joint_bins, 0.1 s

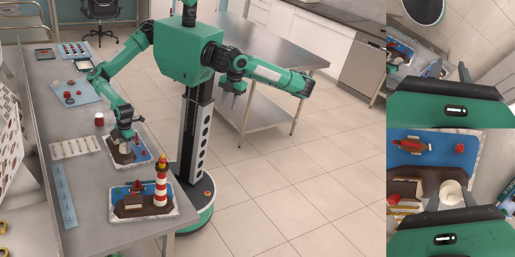R joints 58 11 -79 87 -121 91 -97, 543 47 79, 1 1 -100, 18 98 1, 55. L joints 106 100 -78 135 -71 111 -142, 306 451 410, 0 -2 -100, 1 100 -2, 40. Torso joints 810. Base. Camera 1384 1017 1085, -68 -47 -56, -62 78 10

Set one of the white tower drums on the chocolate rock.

127 128 127 127 127 126 127 105 128 128 128 128 128 128 128 93 128 128 128 128
